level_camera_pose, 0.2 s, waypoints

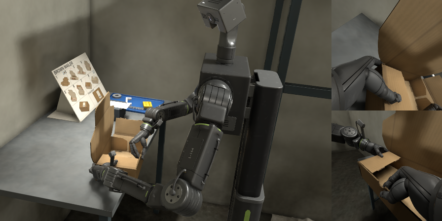R -56 786 1314, 19 82 -54, -94 0 -33, 0, tips 13 27 104, 17 39 104, 4 36 102, -9 35 100, -23 40 92. L -184 770 1222, 19 22 96, 94 -33 -11, 80, tips 15 4 104, 20 -89 104, 6 -89 106, -9 -34 55, -18 -33 50. Base. Camera 1699, 3 39 92, 100 -7 0
R486696578519582446406500467000t500500500i500500500m500500500r500500500l500500500 L454692555519522596594467489080t500500500i500500500m500500500r500500500l500500500 B500500500

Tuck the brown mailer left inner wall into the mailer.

R486697578519582446406500466000t498531485i498479487m500497498 L455693556519522596594468489080t487500499i500499499r500500499l499500499
